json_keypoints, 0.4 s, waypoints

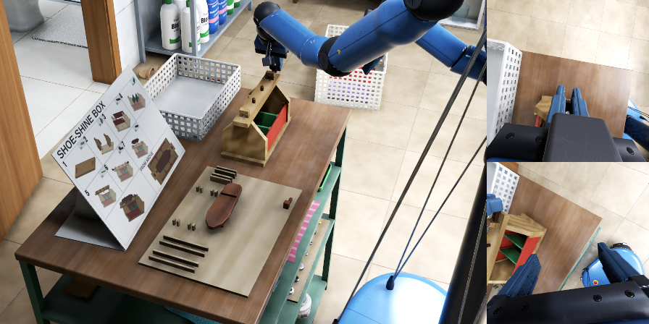R 398 -186 201, 42 4 -91, -56 -77 -29, 94. L 618 -126 168, 10 -42 -90, -98 -22 0, 13. Base. Camera -273 1386 1152, 44 -66 -61, -83 -56 1
{"right": {"points": [347.3, -190.8, 309.8, 429.5, -141.5, 217.8, 365.8, -229.9, 184.2]}, "left": {"points": [606.7, -76.0, 276.1, 602.1, -129.5, 167.5, 634.2, -122.3, 167.6]}, "base": [0.0, 0.0, 0.000]}

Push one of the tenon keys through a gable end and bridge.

{"left": {"points": [606.9, -74.5, 276.2, 608.2, -125.8, 167.3, 627.7, -121.4, 167.3]}, "base": [0.1, 0.0, 0.000]}
